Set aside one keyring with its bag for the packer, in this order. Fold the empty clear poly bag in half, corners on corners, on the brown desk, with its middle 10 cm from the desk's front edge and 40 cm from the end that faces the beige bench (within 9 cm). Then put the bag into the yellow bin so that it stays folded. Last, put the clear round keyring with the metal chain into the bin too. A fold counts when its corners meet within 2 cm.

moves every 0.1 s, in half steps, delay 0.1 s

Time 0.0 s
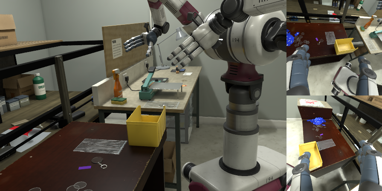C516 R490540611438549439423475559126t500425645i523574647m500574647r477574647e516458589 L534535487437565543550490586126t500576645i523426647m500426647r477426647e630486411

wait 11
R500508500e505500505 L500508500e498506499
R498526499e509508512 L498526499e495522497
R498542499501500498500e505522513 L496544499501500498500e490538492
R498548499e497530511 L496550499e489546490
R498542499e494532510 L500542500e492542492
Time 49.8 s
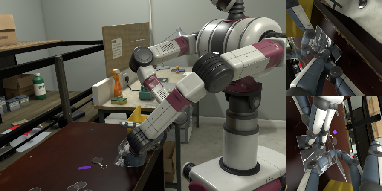C516 R480626505409539484459411521000t500493646i523595636m500508649r477590638e495546553 L481640489482574564523567429000t500472639i523491655m500459657r477490655e550543449

R508498498
R506498499500500498500 L502498500500500500500
L501492496499500502500
L496490483i500500501
L490490468r500499500
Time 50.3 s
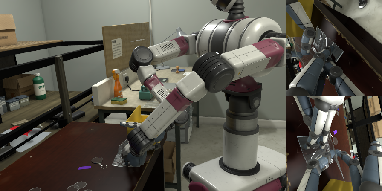C516 R481626505410540484458412522000t500493646i523595636m500508649r477590638e495545553 L481640489481574564522567429000t500472639i523491655m500459657r477493655e551542449

L487492448r500498501
L488490437r500497501
L500476436t500491493i500498500m500528498
R502502500 L518458440500502500500t500492494m500527497e514460466
R510512498500500502500 L540438447i500499500m500526497e523424451
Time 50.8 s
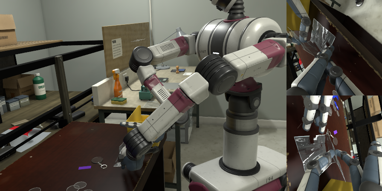C516 R481626505410540484457412522000t500493646i523595636m500508649r477590638e495545553 L479636476481575564522567429000t500472639i523491656m500460657r477491656e552543445

R517524496501500504500 L559426456500502500500t500492494i500501500m500524497e535404442
R519526495501500506500 L566418460500504500500t500493494e546400445
R516526496 L569418462m500524497e550406452
R513524495 L567418462502504500500t500494494m500522498
R512522497 L567420462502504500500t500494492i500499500m500524498
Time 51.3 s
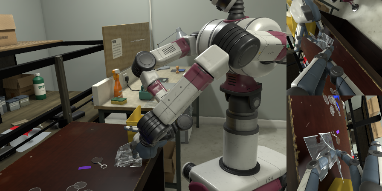C516 R484630504409537484460411521000t500493646i523595636m500508649r477590638e498551550 L492619465482575564520566428000t500472638i523490656m500463656r477491656e562519432

R508512498 L566418460500504498500
L569418462500504498500t500493491i500499500m500520500
L565420463i500500499
L561426464501504498500t500492492i500501500m500519499
L548442471t500492492m500517499
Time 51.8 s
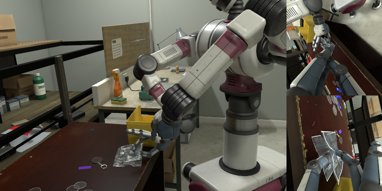C516 R486634504408537484460411521000t500493646i523595636m500508649r477590638e499554548 L511595453483575564518567428000t500475638i523491656m500465657r477491656e580499423

L534460481500504500500m500517498e534468497
L516480492t500492492m500516498e513482503
L505494497i500499500m500515498
R500502500 Lt500493493m500516497
Lt500493493i500499500m500514498
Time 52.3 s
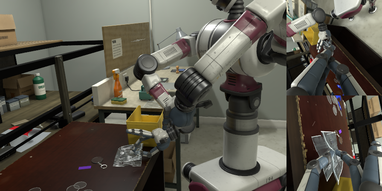C516 R486634504409537484460411521000t500493646i523595636m500508649r477590638e499554548 L519586449484574565517567427000t500476637i523491656m500467657r477491656e588492422

Lt500493493i500501500m500514499
Lt500493493i500501500m500513500
Lt500493493
Li500499500m500514499
Li500498500m500516498
Lt500493494i500499500m500514498
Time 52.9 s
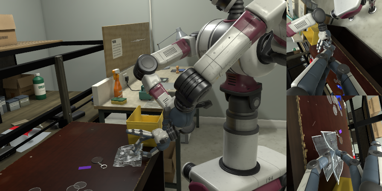C516 R486634504409537484460411521000t500493646i523595636m500508649r477590638e499554548 L519586449484574565517567427000t500476637i523491656m500467657r477491656e588492422

Lt500492493i500501500
hold
Lt500490490m500513499
Lt500493493m500513500
Lt500492493
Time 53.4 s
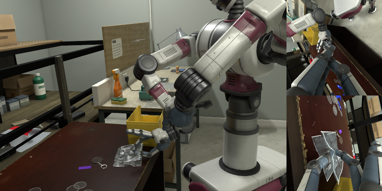C516 R486634504409537484460411521000t500493646i523595636m500508649r477590638e499554548 L519586449484574565517567427000t500476636i523491656m500468656r477491656e588492422

Lt500492493m500517498
Lt500493494m500516498
Lt500492493m500513499
Lt500493494m500513499
hold
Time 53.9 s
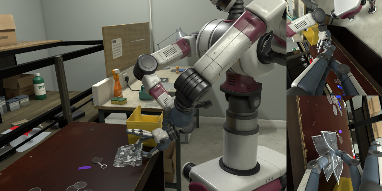C516 R486634504409537484460411521000t500493646i523595636m500508649r477590638e499554548 L519586449484574565517567427000t500476637i523491656m500468656r477491656e588492422

Lt500492493m500516497
Lt500493495m500513498
Lt500493494m500513499
Lt500492493
hold
Lt500494494m500513499
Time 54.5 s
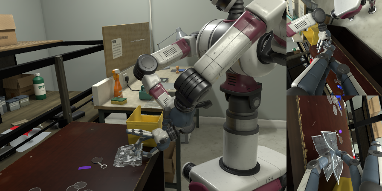C516 R486634504409537484460411521000t500493646i523595636m500508649r477590638e499554548 L519586449484574565517567427000t500476636i523491656m500468656r477491656e588492422

Lt500492493m500514499
Lt500492494
R500498500t500504497i500502498m500492496r500502499 Lt500493494m500517497
R500494500t500497498i500504496m500500497r500507496 Lt500492494m500514498
R502492500t500490499m500507498r500509494 Lm500513499
R506492499t500489499m500509499r500509493 Lt500494494
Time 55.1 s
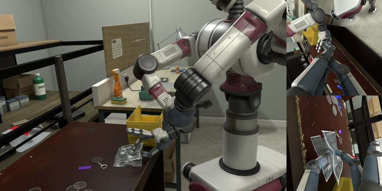C516 R486633504409537484460411521000t500491645i523594636m500509647r477596635e499553549 L519586449484574565517567427000t500475636i523491656m500468656r477491656e588492422

R517492496 Lt500493493
R530492495
R535488493t500498500 Lt500493494
R533482494
R518468498503500497500
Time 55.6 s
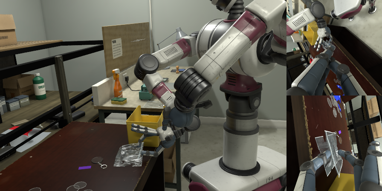C516 R492631502409537484460411521018t500481645i523595636m500517647r477602630e500553546 L519586449484574565517567427000t500475636i523491656m500467656r477491656e588492422

R496454501506498492500 Lt500494495
R479462505510498483500e467448533
R475484506512498474500 Lt500492494m500514498
R475498506515498469500
R475502506515496469500 Lt500494495
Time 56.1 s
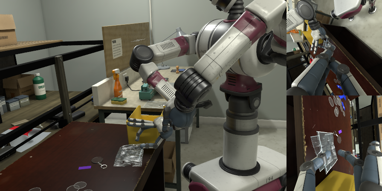C516 R490624503415551486447416513018t500481645i523595636m500517647r477602629e495544551 L519586449484574565517567427000t500475636i523491656m500468656r477491656e588492422

R475502506515496469500 Lt500493493m500514499
R475502508515496469500 Lt500495495
R475502506515496469500 Lm500514500
R477502506515496469500 Lt500495494
R481502505512498474500 Lt500494494
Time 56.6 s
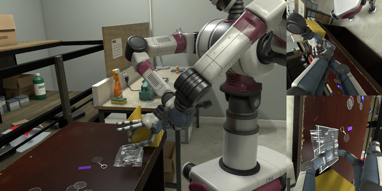C516 R484625505433574493426433500018t500481645i523595636m500517647r477602629e490534562 L519586449484574565517567427000t500476636i523491656m500467656r477491656e588492422

R484502504510498481500 Lt500492493m500517498
R490502502506498490500 Lm500513498
Lt500493494
Lm500517497
R500498500500500500500 Lt500492493m500513499
hold
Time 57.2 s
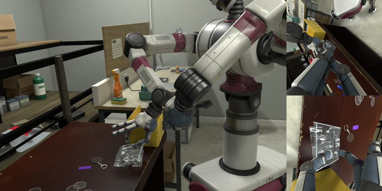C516 R481625506442582497418442495018t500481645i523595636m500517647r477602629e488531566 L519586449484574565517567427000t500476636i523491656m500469656r477491656e588492422

Lt500490491
Lt500493494
hold
Lt500493494
Ri500506495 Lt500494495
Rt500505501i500501499m500499501r500492507
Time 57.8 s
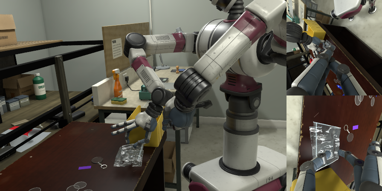C516 R481625506442582497418442495018t500481645i523595636m500517647r477602629e488530566 L519586449484574565517567427000t500475636i523491656m500467656r477491656e588492422

Rt500522501i500474515m500497505r500468520 Lt500492494
Rt500542494i500450521m500500508r500441526
Rt500549486i500431517m500491506r500422519 Lt500494495m500514498
Rt500541483i500446508m500493503 Lt500493494m500514498
Rt500527486i500466501m500491500 Lt500495495
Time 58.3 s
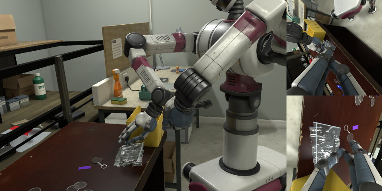C516 R481625506442582497418442495000t500515645i523540657m500524657r477537657e488530566 L519586449484574565517567427000t500475636i523491656m500468656r477491656e588492422

Rt500521486m500488499 Lt500493494m500514499
Rt500518487i500489499m500486500r500490498
Rt500516487i500490498 Lm500514500
Rt500514488m500484499r500495499
Rt500515487m500486500
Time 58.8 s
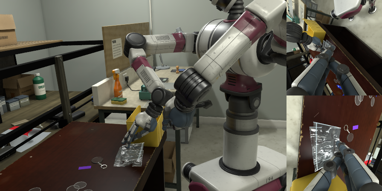C516 R481625506442582497418442495000t500521643i523512656m500533658r477511655e488530566 L519586449484574565517567427000t500475636i523491656m500467656r477491656e588492422

Rt500515486i500499500 Lt500491491m500518498
Lt500493494m500515498
Rt500515485m500487500
Rt500514486
Rt500514486m500488500 Lt500491492
Rt500516484m500489500 Lt500493494
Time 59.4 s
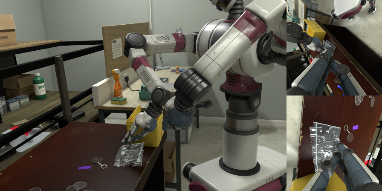C516 R481625506442582497418442495000t500521641i523509655m500534658r477509655e488530566 L519586449484574565517567427000t500475636i523491656m500467656r477491656e588492422

Rt500516485m500490500
Rt500512488m500491500
Rt500512489
Rm500492500 Lt500494495
Rt500512489 Lm500514498
hold
Rm500493500
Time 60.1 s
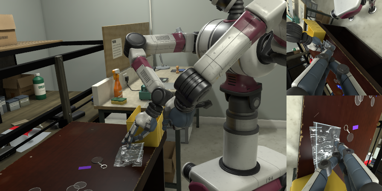C516 R481625506442582497418442495000t500520641i523509655m500533658r477509655e488530566 L519586449484574565517567427000t500475636i523491656m500468656r477491656e588492422

Rt500511490m500493499 Lm500514499
Lt500494494
Rm500492499
Rt500511490m500490498 Lm500514500
Rt500511491 Lm500514499
Rt500510491m500490499
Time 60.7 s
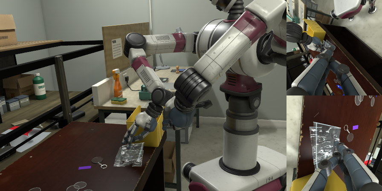C516 R481625506442582497418442495000t500522638i523509655m500531657r477509655e488530566 L519586449484574565517567427000t500475636i523491656m500467656r477491656e588492422

Rt500508493m500488499 Lt500493494
Rt500509492 Lt500492494
Rt500508493m500490500 Lt500494495
Rt500509491
Rt500508492m500488499 Lt500493494
Rt500507493m500490500 Lt500493495m500514498
Rt500509491m500489499
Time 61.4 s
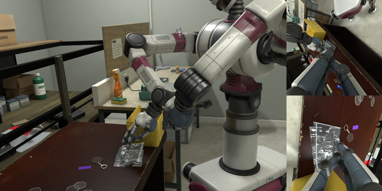C516 R481625506442582497418442495000t500523637i523509655m500532657r477509655e488530566 L519586449484574565517567427000t500475636i523491656m500467656r477491656e588492422

Rt500510492m500490499 Lt500493494
Rt500508493 Lt500495495m500514499
Rt500508493
R500506498t500509492
R493520498502500500500 Lt500495495m500514500
R489532499504500499500t500507493m500488499
R490536501t500509491m500490500e501530496
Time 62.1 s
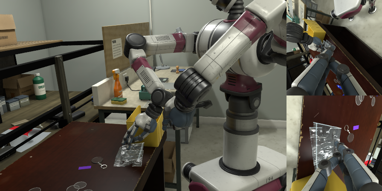C516 R481627506442582497418442495000t500523637i523509655m500532656r477509655e488531566 L519586449484574565517567427000t500475636i523491656m500467656r477491656e588492422

R494534500t500508492 Lm500514499
R496534501t500509492m500488499 Lt500492493m500514498
R498530500t500511492m500488500 Lm500516497
R500530500t500510493m500486499 Lm500517497
R502524500t500512492 Lm500513499
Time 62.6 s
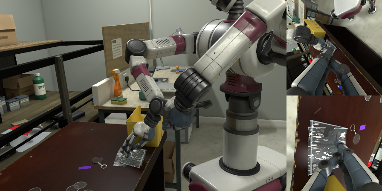C516 R479636506443582498418443494000t500523637i523509655m500532657r477509655e489538564 L519586449484575565517567427000t500476636i523491656m500468656r477491656e588492422

R502514500t500515489m500484499 Lt500494495
R500500500t500512492m500484499 Lt500492493m500513500
R502484500t500513491m500482499 Lt500493494
R504468501t500512492m500482499 Lt500494495m500514499
R506456500t500511493 Lm500517498
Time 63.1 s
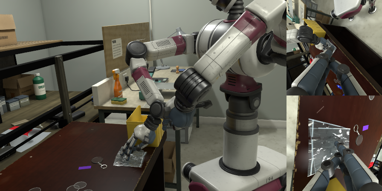C516 R480638506443582498418443494000t500525638i523510655m500535657r477509655e489539563 L519586449484574565517567427000t500475636i523491656m500467656r477491656e588492422

R506452499t500515488 Lt500492494m500514498
R506458499t500514489m500480499 Lt500492494m500514498
R506468500t500512491 Lt500493495
R504484499t500511491m500480499 Lt500493495
R500496500t500510492m500480498 Lt500494494m500514499
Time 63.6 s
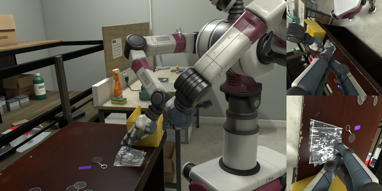C516 R481627506443582498418443494000t500527639i523509655m500538657r477509655e488532565 L519586449484574565517567427000t500475636i523491656m500467656r477491656e588492422

Rt500509493
hold
Rt500508493
hold
Rt500507492
Rt500507492m500482499
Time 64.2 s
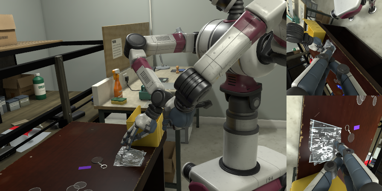C516 R481627506443582498418443494000t500528638i523509655m500537657r477509655e488531565 L519586449484574565517567427000t500475636i523491656m500467656r477491656e588492422

Rt500508491m500482499
Rt500507491m500483500
Rt500506492m500483500 Lt500493495m500514498
Rt500506493m500485500
Rm500486499 Lt500494495
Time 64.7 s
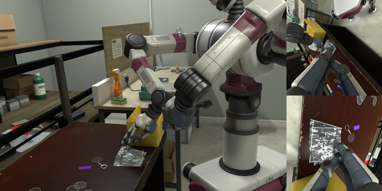C516 R481627506443582498418443494000t500525638i523509655m500535657r477509655e488531565 L519586449484574565517567427000t500475636i523491656m500467656r477491656e588492422

Rt500511489m500488499 Lt500494495
Rt500508492 Lt500492492m500514499
Rt500507493m500488499 Lt500494495
Rt500508493m500488498 Lt500494494m500514500
Rt500508493m500488498 Lt500494495
Rt500510491 Lm500515499
Rt500507494 Lm500516498
Rt500507493m500489500 Lt500494495m500515498
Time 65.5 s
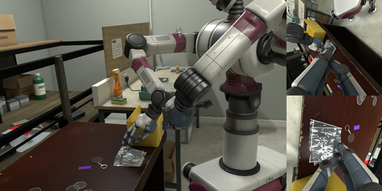C516 R481627506443582498418443494000t500525637i523509655m500533656r477509655e488531565 L519586449484574565517567427000t500475636i523491656m500467656r477491656e588492422

hold
Rt500506494m500489500 Lt500491492m500514499
Rt500507493 Lt500494494
Lt500494494
Rt500507494m500489499
Rt500508493m500487498
Rt500507494m500489499
Rt500510491
Rt500507494 Lt500494495
